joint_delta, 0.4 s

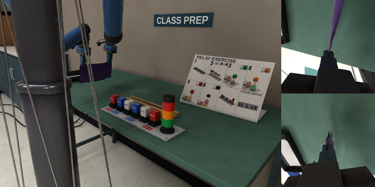R joints -15 36 64 6 -90 56, 654 -39 183, 13 15 -98, -64 -74 -20, 3. L joints -22 13 101 -11 -110 -23, 498 94 185, 12 15 -98, -64 -74 -19, 2. Torso joints 831. Base. Camera -800 -412 436, 94 10 -31, 10 -99 1

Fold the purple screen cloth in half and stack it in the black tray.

R491500498506508503501 L509488513490504487500 B500500500
